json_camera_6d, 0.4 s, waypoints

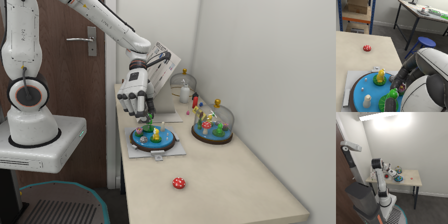R -66 33 854, 24 94 24, -24 30 -92, 6, tips 25 46 154, 26 83 156, 9 64 89, -14 60 80, -31 59 72. Base. Camera 1233, 9 -90 -42
{"arm": {"position": [-0.066, 0.033, 0.854], "rotation": [0.939, -0.162, -0.302, -0.245, 0.301, -0.922], "gripper": 0.006, "thumb": [0.025, 0.046, 0.154], "index": [0.026, 0.083, 0.156], "middle": [0.009, 0.064, 0.089], "ring": [-0.014, 0.060, 0.080], "little": [-0.031, 0.059, 0.072]}, "base": [0.000, 0.000, 0.000]}

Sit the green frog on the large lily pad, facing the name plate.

{"arm": {"position": [-0.068, 0.038, 0.854], "rotation": [0.941, -0.157, -0.300, -0.243, 0.305, -0.921], "gripper": 0.000, "thumb": [0.025, 0.052, 0.152], "index": [0.026, 0.079, 0.154], "middle": [0.009, 0.064, 0.089], "ring": [-0.014, 0.060, 0.079], "little": [-0.031, 0.059, 0.072]}, "base": [0.000, 0.000, 0.000]}
